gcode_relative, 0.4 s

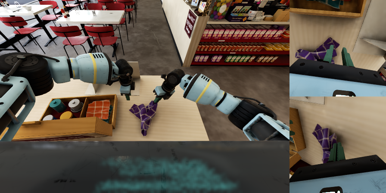R 497 -75 88, 0 37 -93, 39 -86 -34, 2. L 516 99 109, 1 1 -100, 100 -8 1, 27. Base. Head 0 52. Camera 104 0 625, 62 0 -78, 0 -100 0

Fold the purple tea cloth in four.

T1 G91 G1 X-0.5 Y-8.0 Z2.1 A0.7 B0.0 C0.4 S0.0
T2 G91 G1 X3.1 Y-7.7 Z-4.7 A0.1 B0.1 C-3.7 S27.3
